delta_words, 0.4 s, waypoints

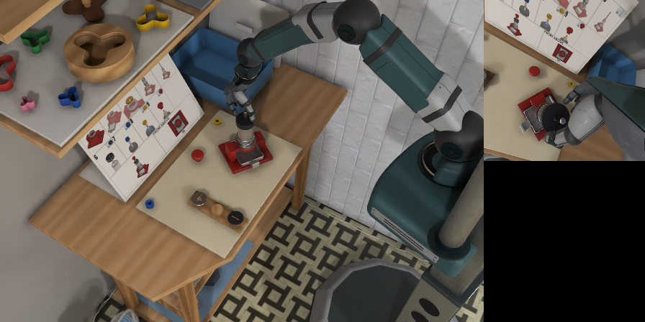R -6 1238 1077, 29 89 -36, -61 46 64, 43, tips 15 7 124, 15 86 125, 7 44 74. Base. Camera 1426, -1 81 59, 100 1 0

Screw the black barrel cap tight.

R left 6 up 3 near 6 tipnear 2 ccw 47 tipright 10t501500500i500500500m500500499
